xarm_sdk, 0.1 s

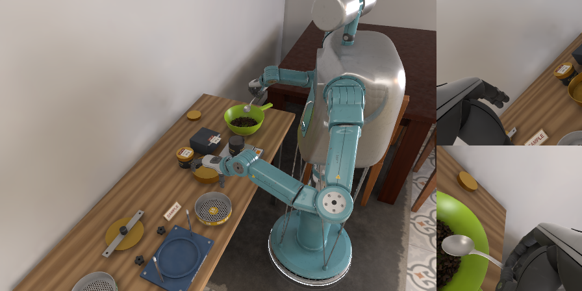R 373 -356 164, -7 -22 -97, 81 -58 7, 0, tips 18 37 106, 19 55 109, 6 35 89. L 452 328 248, 28 -10 -95, -90 32 -30, 96, tips 15 12 123, 21 -106 124, 4 -106 125. Base. Camera 189 1081 1076, 21 -73 -65, -97 -23 -6
right.set_servo_cartesian([373.3, -355.5, 163.7, 175.7, 12.7, 53.8])
right.set_gripper_position(0)
right.move_thumb(18.3, 37.2, 105.9)
right.move_index(18.7, 54.7, 108.6)
right.move_middle(6.1, 35.1, 89.0)
left.set_servo_cartesian([452.0, 328.5, 248.2, -162.6, 0.0, -109.7])
left.set_gripper_position(850)
left.move_thumb(15.2, 12.0, 123.1)
left.move_index(21.2, -105.7, 124.2)
left.move_middle(4.1, -106.2, 125.3)
base.move(0.0, 0.0, 0.0)

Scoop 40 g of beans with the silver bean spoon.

right.set_servo_cartesian([373.7, -356.2, 143.3, 173.6, 27.8, 55.6])
right.set_gripper_position(4)
right.move_thumb(18.3, 39.3, 104.9)
right.move_index(19.1, 52.2, 107.3)
right.move_middle(6.0, 35.4, 88.6)
left.set_servo_cartesian([452.4, 328.6, 247.8, -162.6, 0.0, -109.7])
base.move(0.0, 0.2, 0.0)
